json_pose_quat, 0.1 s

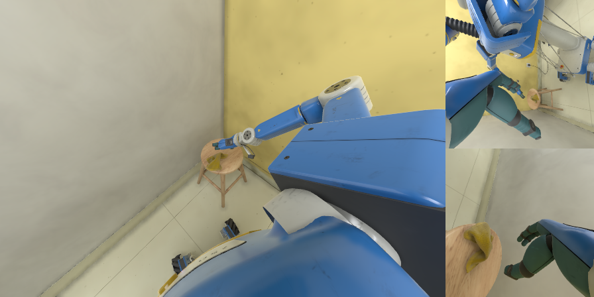R 537 -319 633, 51 -20 -84, 42 90 4, 60, tips 15 10 124, 21 85 125, 4 85 125. L 299 362 1043, 46 -21 -87, 42 91 0, 95, tips 15 8 124, 21 -102 126, 4 -101 126. Base. Head -33 53. Camera 114 -40 1281, 51 -33 -80, -54 -84 0
{"right": {"position": [0.537, -0.319, 0.633], "rotation": [0.281, 0.214, 0.934, -0.045], "gripper": 0.060, "thumb": [0.015, 0.010, 0.124], "index": [0.021, 0.085, 0.125], "middle": [0.004, 0.085, 0.125]}, "left": {"position": [0.299, 0.362, 1.043], "rotation": [0.254, 0.208, 0.943, -0.055], "gripper": 0.095, "thumb": [0.015, 0.008, 0.124], "index": [0.021, -0.102, 0.126], "middle": [0.004, -0.101, 0.126]}, "base": [0.000, 0.000, 0.000], "head": [-0.571, 0.919]}

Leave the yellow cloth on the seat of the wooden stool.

{"done": true}
